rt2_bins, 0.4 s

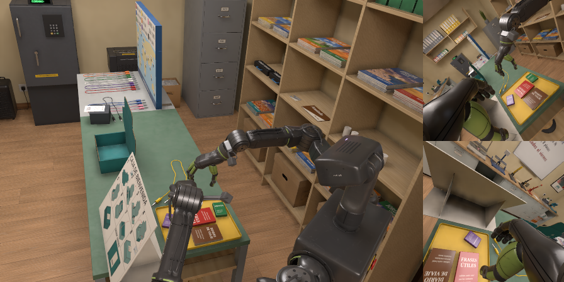R 556 -61 1071, 6 5 -100, 81 58 8, 60, tips 15 9 125, 21 83 125, 4 84 125, -12 86 121, -26 84 111. L 430 163 1172, 17 -19 -97, -69 68 -25, 75, tips 15 -2 124, 21 -92 126, 4 -92 125, -13 -92 122, -27 -92 108. Base. Camera -80 778 1899, 50 -69 -52, -78 -62 7

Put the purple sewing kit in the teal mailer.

0 163 154 90 121 136 118 89 128 126 128 128 130 128 128 129 128 128 128 128 128 128 128 128 128 128 128 128 128 55 128 128 128 128 128 128 128 128 128 128 128 128 128 128 128 128 128 128
